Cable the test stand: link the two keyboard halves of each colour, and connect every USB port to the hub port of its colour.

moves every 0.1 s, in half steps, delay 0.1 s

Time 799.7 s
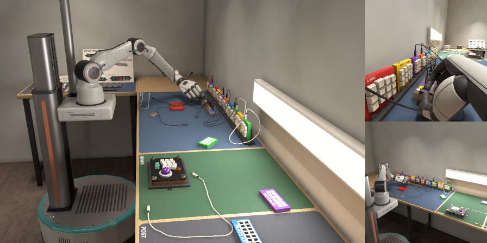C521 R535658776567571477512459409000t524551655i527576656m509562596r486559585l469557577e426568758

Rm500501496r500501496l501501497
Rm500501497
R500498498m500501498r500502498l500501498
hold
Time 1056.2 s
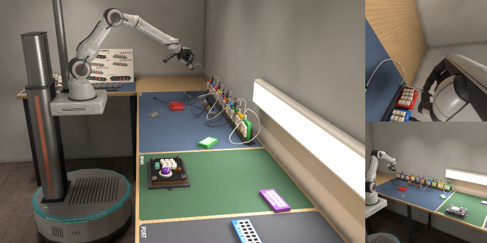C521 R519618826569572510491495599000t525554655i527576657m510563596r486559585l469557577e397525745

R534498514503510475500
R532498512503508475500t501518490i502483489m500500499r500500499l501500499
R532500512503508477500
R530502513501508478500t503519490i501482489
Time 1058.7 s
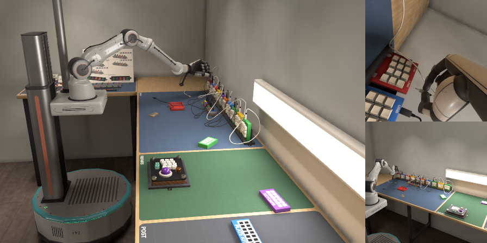C521 R554630837597522492510491599000t525554655i529576657m509564588r486561579l469559572e416556763

R488518499
R496508498
hold
hold
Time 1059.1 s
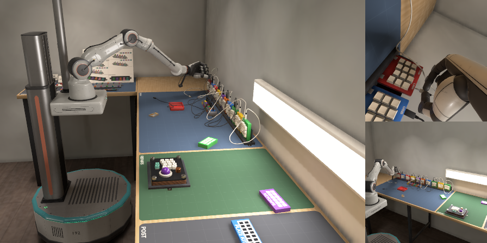C521 R553634837597523491510497599000t525554655i529576657m509564588r486561579l469559572e415556763

R500498498
hold
R502498500
hold
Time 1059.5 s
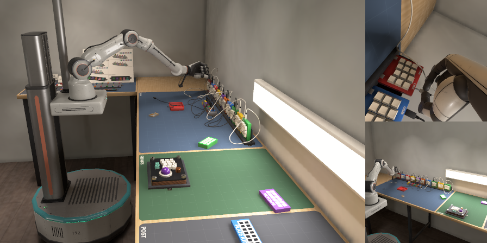C521 R553634837597523491510497599000t525554655i529576657m509564588r486561579l469559572e416557763

R500500498
R496498497
R496500497
Rt504517490i501485491
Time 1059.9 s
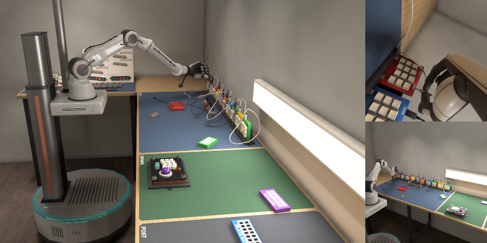C521 R553634837597523491510497599000t525554655i529576657m509564588r486561579l469559572e416557763

Rt504520488i501482489
Rt505520488i503483489
Ri504483490
Rt504516491i502487493l500501500
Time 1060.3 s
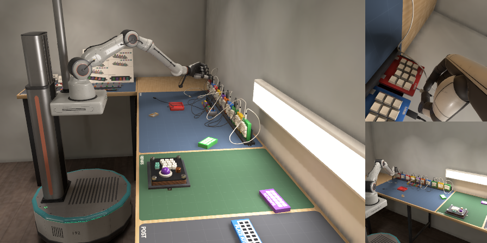C521 R553635837597523491510497599000t525554655i526576657m509564588r486561579l469559572e416557763

Rt504519489i503485491
Rt505522487i504482488
Rt504524485i504479486
R498500496t504521488i502481488
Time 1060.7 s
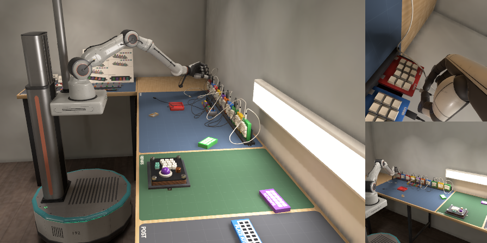C521 R553635837597523491510497599000t525554655i528576657m509564588r486561579l468560572e416557763

Rt504518489i503484490
Rt505521487i504482488
Rt505524485i505480487
R500498500498500500500t505527483i505477485
R500502502494500503500t506530480i506474482
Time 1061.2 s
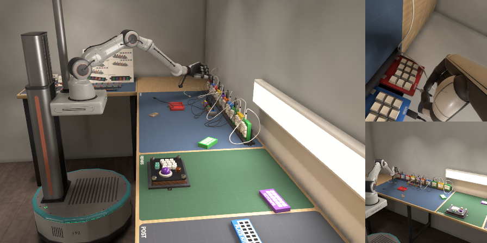C521 R553635837597523491510497599000t525554655i526576657m509564588r486561579l468560572e416557763

R498506502494500503500t506531479i506473481
R498510500
hold
hold
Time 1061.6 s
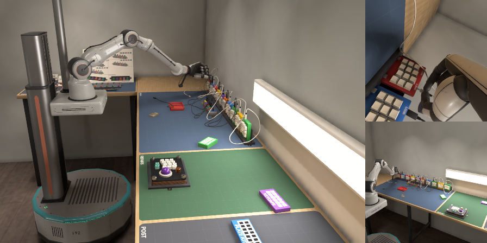C521 R553636837597524490510501600000t525554655i526576657m509564588r486561579l468560572e416557764

hold
R498508498
R498514498
R498520498
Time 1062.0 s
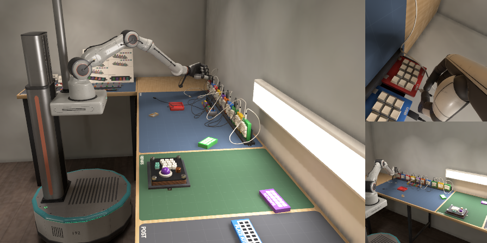C521 R553636837597524490510500600000t525554655i527576657m509564588r486561579l468560572e416558764

R498524498
R498530498
R498528498
R498526498t504530481i506472479
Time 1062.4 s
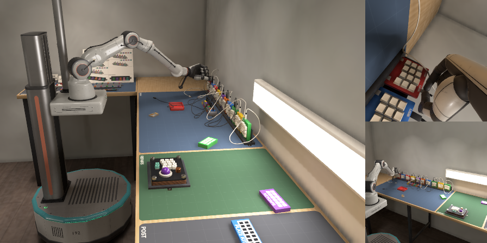C521 R553638837597523491510500600000t525554655i526576657m509564588r486561579l468560572e417559764

hold
hold
hold
R498514498
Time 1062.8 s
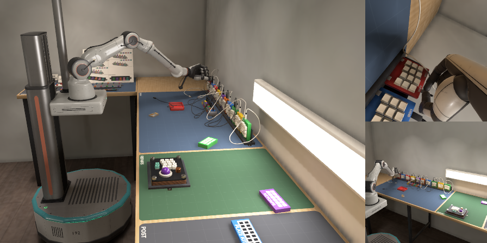C521 R553638837597523491510500600000t523554655i526576657m509564588r486561579l468560572e417560764

R498506498
R498500498
R498496498
hold
